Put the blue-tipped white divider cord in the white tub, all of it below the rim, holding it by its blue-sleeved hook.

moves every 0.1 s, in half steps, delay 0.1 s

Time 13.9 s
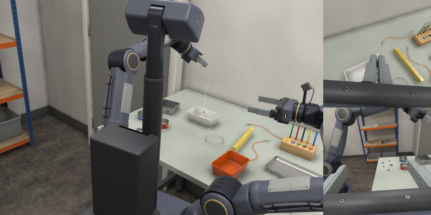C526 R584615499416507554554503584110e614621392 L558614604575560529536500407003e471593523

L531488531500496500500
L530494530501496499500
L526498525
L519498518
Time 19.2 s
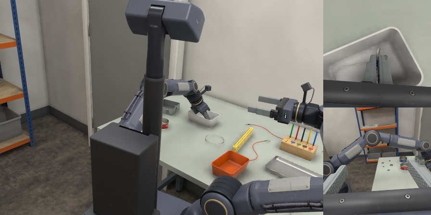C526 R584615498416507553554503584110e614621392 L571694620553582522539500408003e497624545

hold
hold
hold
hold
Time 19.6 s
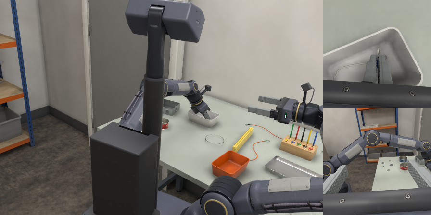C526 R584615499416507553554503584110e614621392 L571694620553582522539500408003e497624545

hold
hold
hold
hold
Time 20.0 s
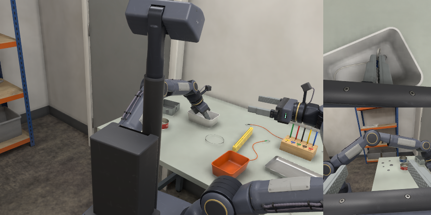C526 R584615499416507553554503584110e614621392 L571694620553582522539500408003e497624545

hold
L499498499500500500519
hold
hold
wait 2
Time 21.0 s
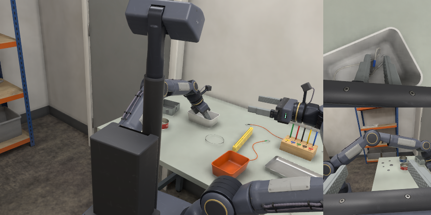C526 R584615499416507553554503584110e614621392 L571694620553582522539500408022e497623544

L482434492e475466490
L472414487503500494533e458448484
L458402484506500483500e435432476
L450406478510500475531
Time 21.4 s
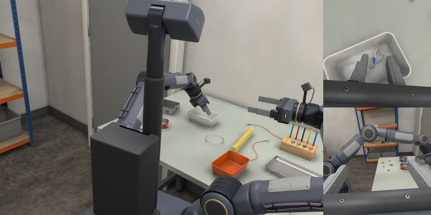C526 R584615499416507553554503584110e614621392 L567679618555580524539500408046e488612541

L444412478511500474500
L450424478510502478500
L463444483506502483500
L476466489505500490500
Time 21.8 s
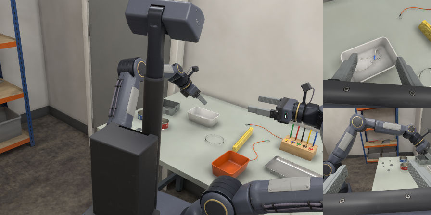C526 R584615498416507553554503584110e614621392 L556662614568567529538500408070e471602535

L487484495
L494494497
hold
hold
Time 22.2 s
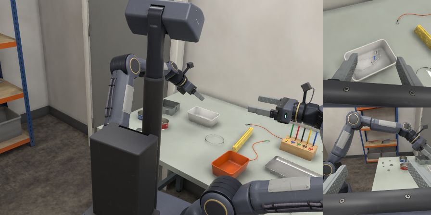C526 R584615499416507553554503584110e614621392 L554659613570565530539501408070e469600534

hold
hold
hold
hold
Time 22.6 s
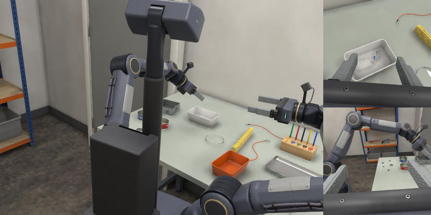C526 R584615499416507553554503584110e614621392 L554659613570565530539500408070e469600534

hold
hold
hold
hold
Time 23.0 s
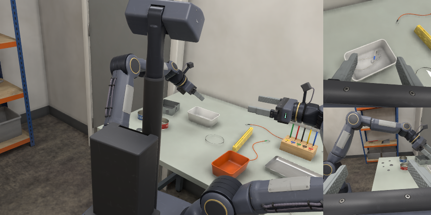C526 R584615499416507553554503584110e614621392 L554659613570565530539500408070e469600534

done
